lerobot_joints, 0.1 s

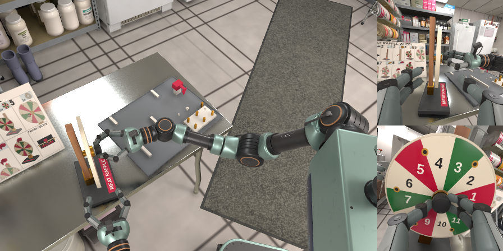R joints 31 5 63 89 -37 -14, 773 -145 210, 82 57 0, 53 -77 35, 25, tips 0 -21 145, 12 21 146, -12 21 146. L joints 27 -4 72 78 -55 12, 695 17 215, 57 -82 -4, -82 -57 0, 69, tips 0 44 146, 12 -42 147, -12 -42 147. Torso joints 762. Base. Camera 438 333 1127, 6 -58 -81, -98 -20 8
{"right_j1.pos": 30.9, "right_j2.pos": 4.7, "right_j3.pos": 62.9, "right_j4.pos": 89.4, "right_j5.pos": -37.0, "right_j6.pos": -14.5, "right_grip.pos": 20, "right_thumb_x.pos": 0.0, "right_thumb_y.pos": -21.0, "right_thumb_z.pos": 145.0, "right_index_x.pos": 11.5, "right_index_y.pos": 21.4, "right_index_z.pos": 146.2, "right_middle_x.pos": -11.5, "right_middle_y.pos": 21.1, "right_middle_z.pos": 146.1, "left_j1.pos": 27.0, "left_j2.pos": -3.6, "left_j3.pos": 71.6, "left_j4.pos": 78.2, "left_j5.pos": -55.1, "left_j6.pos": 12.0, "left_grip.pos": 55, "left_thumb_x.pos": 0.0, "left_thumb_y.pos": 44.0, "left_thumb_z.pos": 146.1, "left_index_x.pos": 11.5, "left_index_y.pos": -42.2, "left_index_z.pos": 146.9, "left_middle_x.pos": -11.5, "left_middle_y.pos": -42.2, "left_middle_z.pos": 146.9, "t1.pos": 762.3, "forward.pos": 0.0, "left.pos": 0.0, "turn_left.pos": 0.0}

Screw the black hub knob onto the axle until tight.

{"right_j1.pos": 30.8, "right_j2.pos": 4.8, "right_j3.pos": 63.8, "right_j4.pos": 87.8, "right_j5.pos": -37.1, "right_j6.pos": 14.1, "right_grip.pos": 8, "right_thumb_x.pos": 0.0, "right_thumb_y.pos": 9.4, "right_thumb_z.pos": 129.6, "right_index_x.pos": 11.5, "right_index_y.pos": -3.2, "right_index_z.pos": 136.4, "right_middle_x.pos": -11.5, "right_middle_y.pos": -0.9, "right_middle_z.pos": 137.7, "left_j1.pos": 26.9, "left_j2.pos": -3.7, "left_j3.pos": 71.8, "left_j4.pos": 78.2, "left_j5.pos": -55.1, "left_j6.pos": 12.0, "left_grip.pos": 55, "left_thumb_x.pos": 0.0, "left_thumb_y.pos": 43.8, "left_thumb_z.pos": 146.1, "left_index_x.pos": 11.5, "left_index_y.pos": -42.6, "left_index_z.pos": 146.9, "left_middle_x.pos": -11.5, "left_middle_y.pos": -42.6, "left_middle_z.pos": 146.9, "t1.pos": 762.4, "forward.pos": -0.1, "left.pos": 0.0, "turn_left.pos": 0.0}
